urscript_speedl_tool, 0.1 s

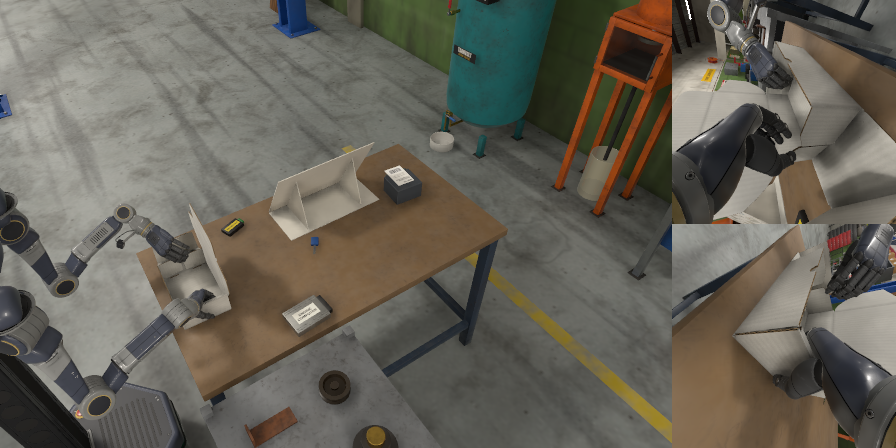R -476 1366 1004, 45 86 22, -47 2 88, 4, tips 15 32 124, 21 50 124, 4 51 125, -12 51 121, -28 51 109. L -599 1297 1207, 58 77 26, -50 8 86, 20, tips 16 -30 124, 23 -66 126, 4 -65 125, -13 -65 121, -28 -65 109. Base. Camera 2186, -3 69 72, 100 4 0

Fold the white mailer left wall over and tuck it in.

speedl(in_tool([0.000, 0.000, 0.000, 0.00, 0.00, 0.00]), a=5) # right
rq_move(255) # right
set_thumb([0.000, 0.000, 0.000]) # right
set_index([0.000, 0.000, 0.000]) # right
set_middle([0.000, 0.000, 0.000]) # right
set_ring([0.000, 0.000, 0.000]) # right
set_little([0.000, 0.000, 0.000]) # right
speedl(in_tool([-0.020, 0.083, -0.127, -0.04, 0.32, 0.01]), a=5) # left
rq_move(173) # left
set_thumb([-0.005, 0.086, -0.005]) # left
set_index([0.002, -0.085, 0.000]) # left
set_middle([0.000, -0.089, -0.005]) # left
set_ring([0.000, -0.082, 0.000]) # left
set_little([-0.002, -0.080, 0.003]) # left
set_base([0.000, 0.000, 0.00])
